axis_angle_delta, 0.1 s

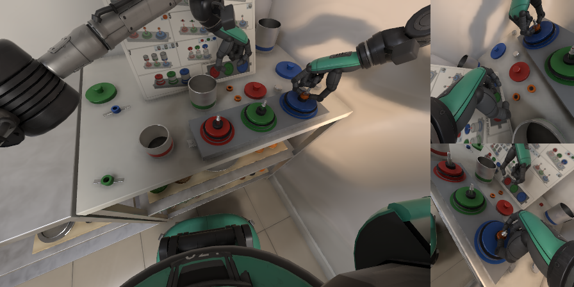R 477 -333 52, -13 11 -99, 71 70 -1, 10, tips 17 30 106, 18 64 108, 6 45 63, -10 43 56, -22 42 51. L 598 -132 75, 1 -1 -100, -35 94 -1, 25, tips 15 -17 111, 17 -70 107, 6 -43 73, -10 -40 65, -21 -39 59. Base. Camera 182 -12 351, 49 -10 -87, -14 -99 4

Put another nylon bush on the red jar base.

right position: 0.0 0.0 0.0; gripper: 0.0; thumb: 0.0 0.4 -0.2; index: 0.1 -0.5 -0.2; middle: 0.0 0.0 0.0; ring: 0.0 0.0 0.0; little: 0.1 -0.1 0.0
left position: -0.1 0.0 -1.4; gripper: 2.5; thumb: 0.1 -0.2 -0.5; index: 0.0 -0.2 0.0; middle: 0.0 -0.1 0.1; ring: 0.0 0.0 0.1; little: 0.0 0.0 0.0
base: 0.0 0.0 0.0
